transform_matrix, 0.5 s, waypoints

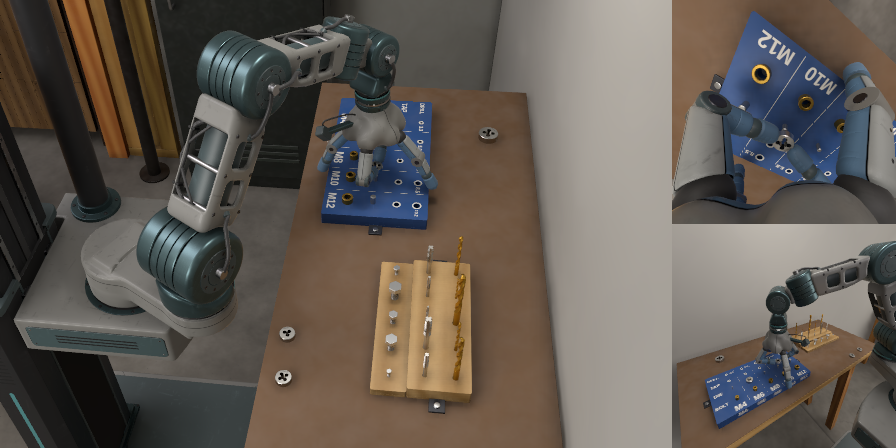R 443 266 39, 5 -1 -100, 20 98 0, 20, tips 0 -20 127, 103 0 153, 0 19 127, -103 0 153. Base. Camera 510 -789 980, -9 70 -71, 99 12 -2
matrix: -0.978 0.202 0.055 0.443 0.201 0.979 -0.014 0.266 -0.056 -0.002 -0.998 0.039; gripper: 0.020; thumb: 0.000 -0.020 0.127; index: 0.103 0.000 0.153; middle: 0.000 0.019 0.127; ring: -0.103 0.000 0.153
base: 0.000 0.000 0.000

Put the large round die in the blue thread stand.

matrix: -0.978 0.200 0.061 0.444 0.200 0.980 -0.008 0.266 -0.061 0.005 -0.998 0.031; gripper: 0.017; thumb: 0.000 -0.019 0.125; index: 0.105 0.000 0.152; middle: 0.000 0.017 0.126; ring: -0.105 0.000 0.152
